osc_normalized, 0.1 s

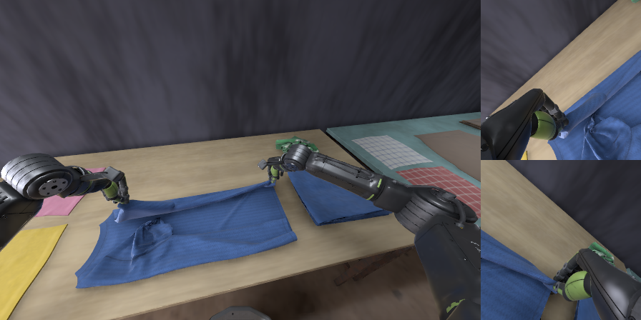R 574 -133 874, 0 0 -100, 98 21 0, 0, tips 15 37 125, 21 50 126, 3 50 125, -12 47 122, -28 50 109. L 403 354 962, -6 -2 -100, -99 -12 6, 0, tips 11 -45 122, 20 -44 123, 2 -52 126, -13 -47 121, -28 -49 109. Base. Head 0 40. Camera 107 1 1370, 76 0 -64, 0 -100 0

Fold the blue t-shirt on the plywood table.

[-0.018, -0.006, -0.007, 0.000, 0.000, 0.000, 1.00, 0.000, 0.000, 0.000, 0.000, 0.000, 0.000, 0.000, 0.000, 0.000, 0.000, 0.000, 0.000, 0.000, 0.000, 0.000, -0.062, -0.012, -0.038, -0.020, 0.019, -0.023, 1.00, 0.000, 0.000, 0.000, 0.000, 0.000, 0.000, 0.000, 0.000, 0.000, 0.000, 0.000, 0.000, 0.000, 0.000, 0.000, 0.000, 0.000, 0.000, 0.000, 0.000]
